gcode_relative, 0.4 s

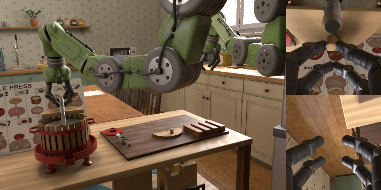R 548 -466 281, 36 -20 -91, 50 86 0, 26, tips 19 -21 146, 18 21 146, -18 21 147, -18 -21 146. L 645 297 213, 28 -9 -96, 29 96 0, 9, tips 19 9 146, 18 -16 146, -18 -5 145, -18 5 145. Base. Camera -257 604 413, 77 -60 -21, -62 -78 -4

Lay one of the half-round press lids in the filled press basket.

T1 G91 G1 X0.0 Y0.0 Z0.0 A0.0 B0.0 C0.0 S26.1
T2 G91 G1 X-2.7 Y3.2 Z-28.0 A-0.1 B0.8 C-0.3 S0.0
